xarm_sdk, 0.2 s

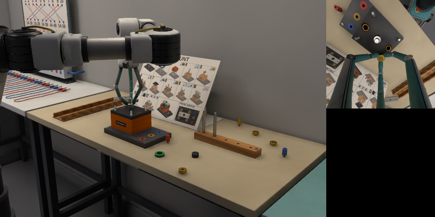R 463 -344 113, 2 0 -100, 27 96 1, 17, tips 0 -13 199, 13 8 198, -15 9 199. Base. Camera -829 -868 532, 91 27 -31, 28 -96 -1
arm.set_servo_cartesian([463.1, -343.8, 113.1, 179.5, 0.8, 164.6])
arm.set_gripper_position(84)
arm.move_thumb(0.0, -13.2, 198.5)
arm.move_index(12.6, 8.3, 198.5)
arm.move_middle(-14.6, 8.7, 199.1)
base.move(0.0, 0.0, 0.0)

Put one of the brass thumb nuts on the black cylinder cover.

arm.set_servo_cartesian([463.0, -342.2, 113.7, 179.9, 0.4, 139.1])
arm.set_gripper_position(16)
arm.move_thumb(0.0, -9.2, 197.5)
arm.move_index(6.6, 5.3, 196.5)
arm.move_middle(-7.7, 4.7, 197.1)
base.move(0.0, -0.1, 0.0)
